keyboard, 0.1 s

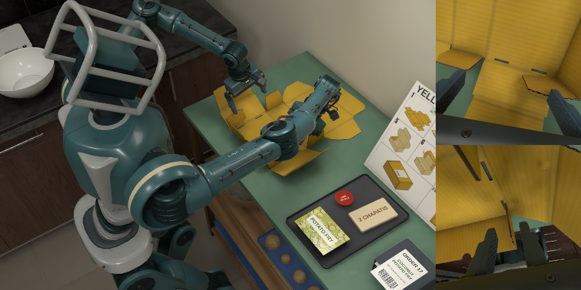R 106 1162 1026, -53 80 -27, 49 3 -87, 30. L -10 1143 1212, 15 98 9, -82 18 -55, 110. Base. Camera 1243, -7 74 66, 100 10 0

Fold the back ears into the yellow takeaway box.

R> d8 r5 w5 i2 q1 l3
